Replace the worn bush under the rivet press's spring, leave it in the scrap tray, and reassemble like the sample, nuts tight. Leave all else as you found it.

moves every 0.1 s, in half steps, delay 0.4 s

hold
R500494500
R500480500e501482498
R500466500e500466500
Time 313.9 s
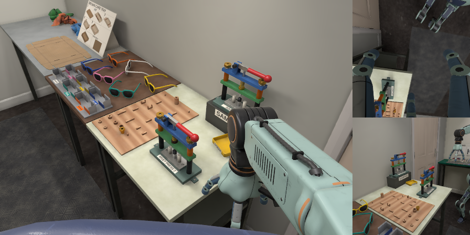C538 R533642338500600500405500470142t500418647i571541647m429541647e543563253

R499466502e502462501
R500478500e499474502
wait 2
R500500500
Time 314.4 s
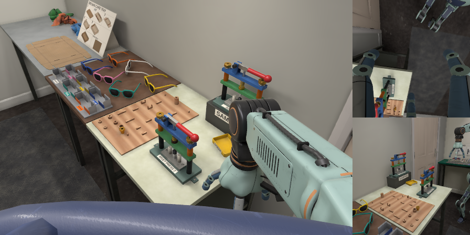C538 R533637338500600501405500470142t500418647i571541647m429541647e543560252

hold
hold
R506498496500510500500t500508500i493496500m507496500
R513494492500524500500t500512500i490494500m510494500
R521490486500540500500t500511500i490495500m510495500
R528488479500552500500t500508499i491495499m509495499
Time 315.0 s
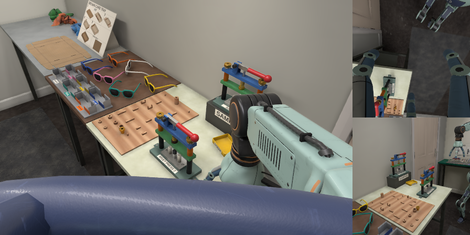C538 R533635338500600500405500470142t500418647i571541647m429541647e543556253

R536486474500570500500t500506500i491495500m509495500
R544480468500586500500t500505500i491494500m509494500
R547480465498594499500t500506500i490494500m510494500
R547480465498594499500t500507500i491495500m509495500
R546480467498590499500t500508500i496498500m504498500
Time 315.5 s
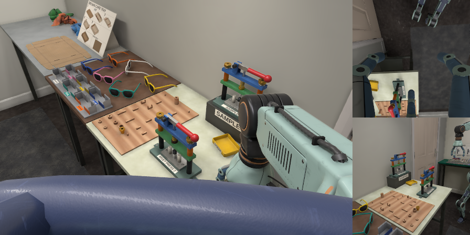C538 R538633334500600501400500503116t500433647i557533647m443533647e543555247

R544482468499584497500t500508500i497498500m503498500
R533486475499566497500t500501500i499499500m501499500
R524490483500548500500t500505500i487492498m513492498
R516492488500532500500t500502500i499499500m501500500
R511496493498522499500t500504500i502501500
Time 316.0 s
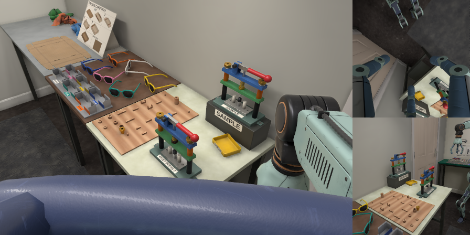C538 R550628326499600500431499573093t500442647i546526647m454526647e542555240

R506498496498512499500
Rm498501500
hold
hold
hold
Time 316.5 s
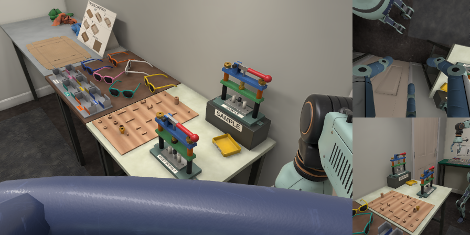C538 R556625321500600500468500595082t500448647i541524647m459524647e541554236

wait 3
B501503498
B502506495
B503509493
B503512491
B504515488
B505517486
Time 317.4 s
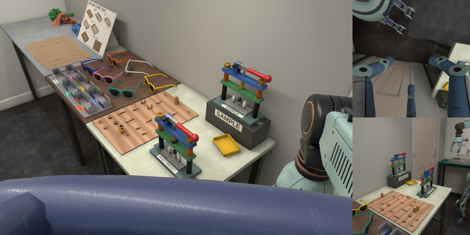C538 R556625321500600500469500595084t500449647i544525646m457525647e539554236

B507520484
B507523482
B508525479
B509527478
B510530476
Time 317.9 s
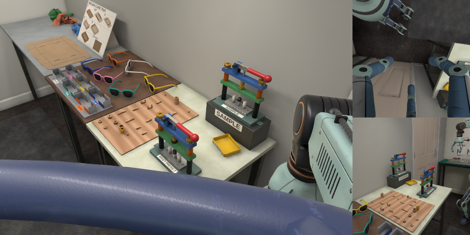C538 R551625320500600500473500596084t500449647i544525646m457525647e531554236

B510531475
B510533474
B511534472
B512536471
B512537470
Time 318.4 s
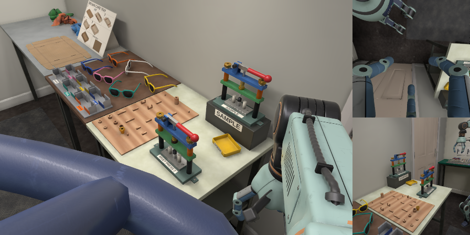C538 R542625320500600500482500598084t500449647i544525647m457525647e514554238

R499500502 B512539469
B513539468
B513540468
B513540468
B513539468
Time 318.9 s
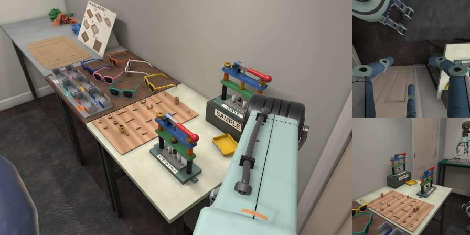C538 R532625320500600500491500600084t500449647i544525646m457525647e498554241

B513539468
B512539469
B512538470
B512537470
B512536471
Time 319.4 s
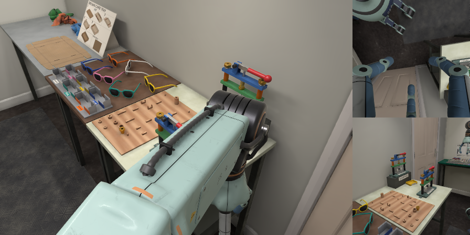C538 R519625322500600500503500600084t500449647i544525646m457525647e476554247

B511534472
B511533473
B510531475
B509529477
B508528478
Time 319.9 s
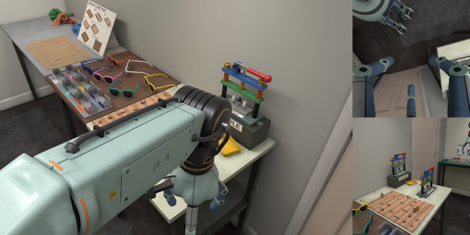C538 R507625325500600500515500599084t500449647i544525646m457525647e455554256

B508525480
B507522482
B506520484
B505517486
B505515488
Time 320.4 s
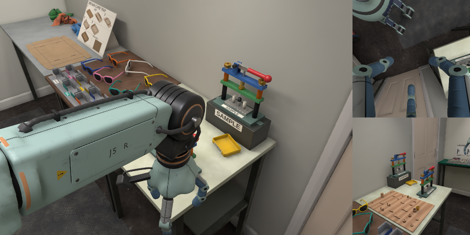C538 R496625329500600500525500597084t500449647i544525646m457525647e437554266

B504512491
B503509493
B502505495
B501502498
B500502499
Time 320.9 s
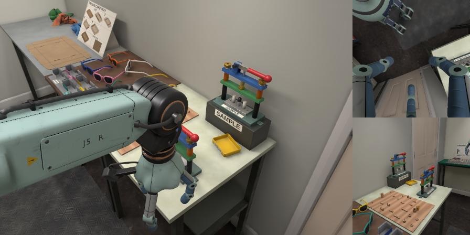C538 R491625331500600500529500596084t500449647i544525646m457525647e430554270

B501505497
B503509493
B506513489
B507517486
B509520483
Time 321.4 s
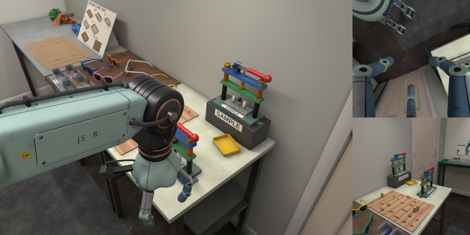C538 R490625332500600500531500595084t500449647i544525646m457525647e428554272

B510524480
B512527477
B513529475
B514531474
B514534472
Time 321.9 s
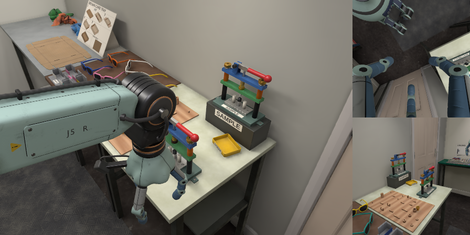C538 R487625334500600500535500594084t500449647i544525646m457525647e422554278

B515536470
B516537468
B517537469
B517538468
B517539468
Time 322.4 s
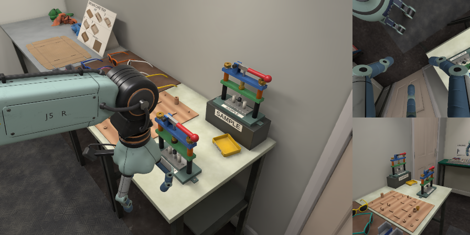C538 R479625341499600500544500590084t500449647i544525646m457525647e409554291

B517538468
B516537469
B515535470
B514533472
B514531474
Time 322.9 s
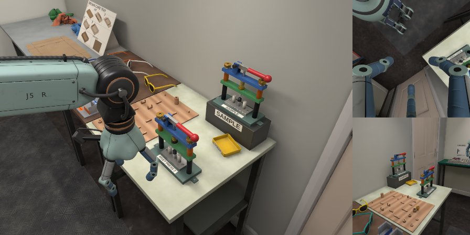C538 R471625351500600500554500584084t500449647i544525646m457525647e395554309

B513529476
B511526478
B510523481
B508519484
B506515487
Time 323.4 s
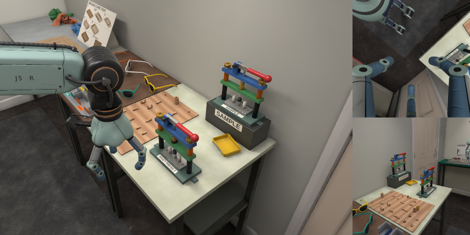C538 R463625361500600500564500577084t500449647i544525646m457525647e383554330

B505511490
B503508494
hold
B504503498
B512506496
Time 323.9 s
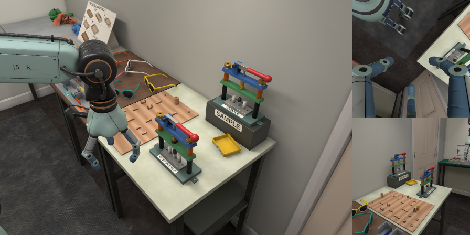C538 R460625367500600500568500573084t500449647i544525646m457525647e378554340

B522513494
B531519491
B540524488
B547527486
B552530484
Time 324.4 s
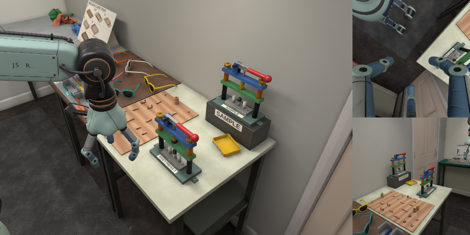C538 R461625370500600500570500572084t500449647i544525646m457525647e379554347

B555532483
B557533483
B557533483
B553531484
B548527486
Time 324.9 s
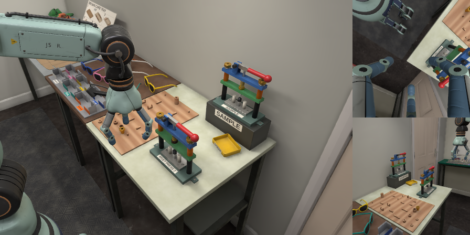C538 R468625391500600500573500569084t500449647i544525646m457525647e384554369

B541524488
B533519490
B525514492
B515509495
hold
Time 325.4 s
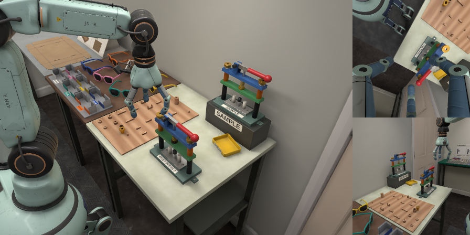C538 R479625419500600500577500564084t500449647i544525646m457525647e395554402

R497498495501500498500
hold
hold
R501502503
hold
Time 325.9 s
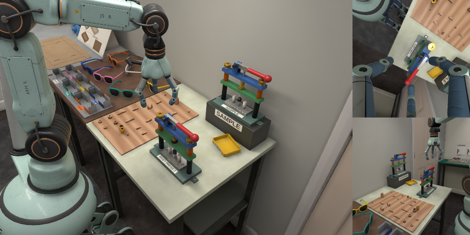C538 R484625430500600500578500562084t500449647i544525646m457525647e399554414

hold
hold
hold
hold
hold
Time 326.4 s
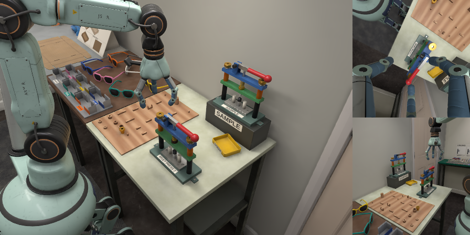C538 R484625429500600500578500562084t500449647i544525646m457525647e399554414

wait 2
R503502499t500501500i499500500m501499500
R510506495500504500500t500512500i489494500m510494500
R520510490500510500500
R535518484500518500500t500512500i490494500m510494500
R550528476500524500500t500511500i490494500m510494500
R567536467500530500500t500509498i489494497m511494497
R580542461500536500500t500504500i497498500m504498500
R580542461498538499500t500509498i490495497m510494497
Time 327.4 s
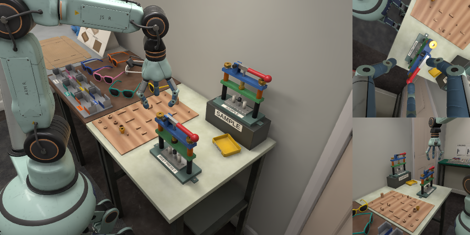C538 R486626428500600500580500560068t500458647i536521647m464521647e401555415

R572538464499536497500t500518494i479488491m521488491
R555530474499528497500t500504499i495497499m505497499
R540522479499520497500t500492503i509505504m491505504
R525514487500512500500t500488504
R517508493500508500500
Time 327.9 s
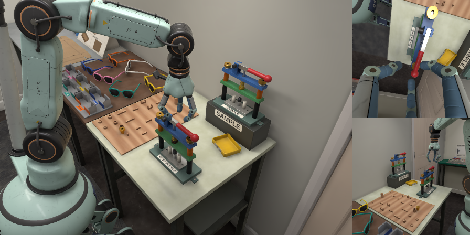C538 R505636419499600500594501534041t500471646i525514645m475514646e420557417

R510506495
R508504496501502498500m499501500
R503502497501502498500
hold
hold
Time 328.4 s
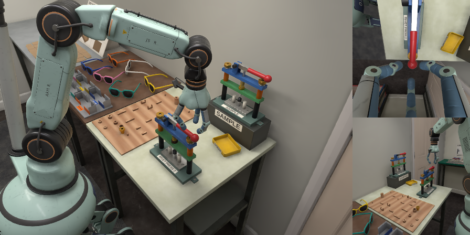C538 R515641414499600500599501517043t500470647i525515647m475514647e430560416

hold
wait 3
R502514501
R502528501
R502538501499500502500
R502540501
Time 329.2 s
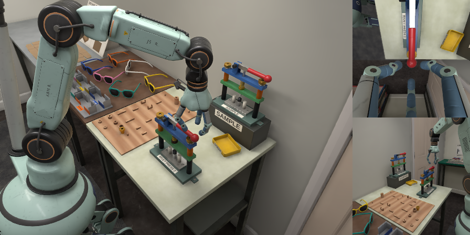C538 R516642414500600500599500515045t500469647i526515647m474515647e431560416

R500532500
R501524498
R501514498
R502510501
hold
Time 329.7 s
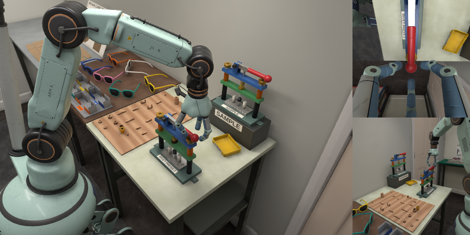C538 R516650414500600500599501515045t500469647i526515647m474515647e434562416

R500502500
hold
hold
hold
hold
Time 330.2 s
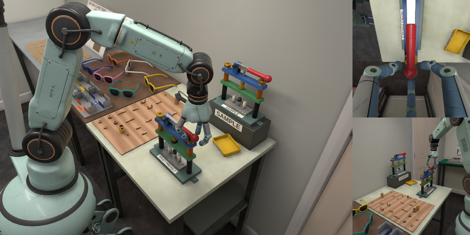C538 R517653414500600500599500515045t500469647i526515647m474515647e435562416

hold
Rt500505500i495497500m505497500
hold
Rt500505500i495497500m505497500
Rt500505500i495497500m505497500
Rt500505500i495497500m505497500
Rt500505500i495497500m505497500
Rt500505500i495497500m505497500
Rt500506497i491495496m509495496
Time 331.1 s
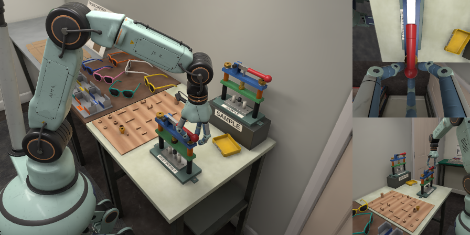C538 R517653414500600500599500515033t500475647i521512647m479512647e435562416

Rt500518490i477487485m523487485
Rt500528483i466480472m534480472
R501500498t500530482i464479470m536479470
R504500495t500529482m535480471
R507500490i465480471
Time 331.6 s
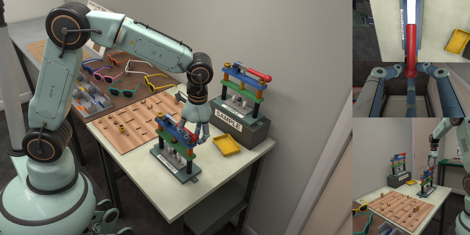C538 R517653414500600500599500515024t500479647i517510647m483510647e435562416

R511500485
R517500478
R521500475
R526500483
R534500500
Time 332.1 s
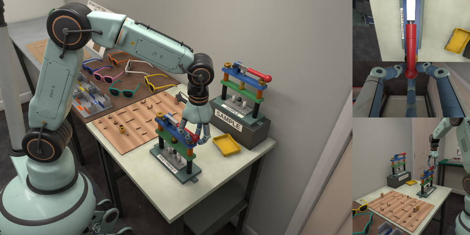C538 R517653412500600500599500515022t500481646i516510646m484510646e435562416

R537502522
R539502542
R533510555
R523522566499500497500
R513532576497500497500
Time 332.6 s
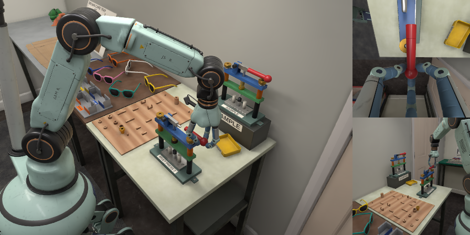C538 R525653409500600500599501515022t500481646i516510646m484510646e441565414

R505538583
R498546585499500497500
R490554583499500497500
R481562580499500497500
R472564569499500497500
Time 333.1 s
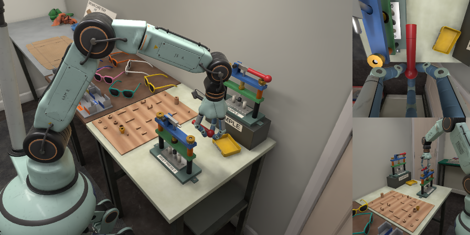C538 R531659426500600498599500515022t500481646i516510646m484510646e448569419

R467562557
R467558550501500498500
R471552545
R474550540499500497500
R479550531
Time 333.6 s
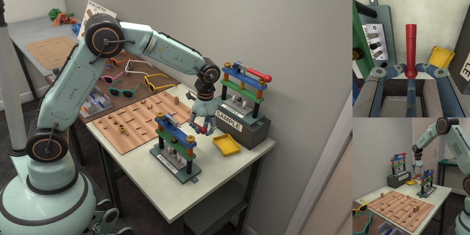C538 R526676449502600496599498515022t500481646i516510646m484510646e451573429

R486546523
R492544512
R496540505
R500532500
R498524499
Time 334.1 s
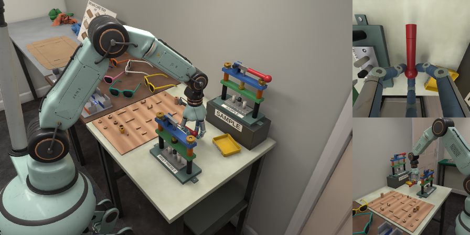C538 R520689458504600495599497515022t500481646i516510646m484510646e452576433

R500516500
R500510500
R501506498
hold
R500500500
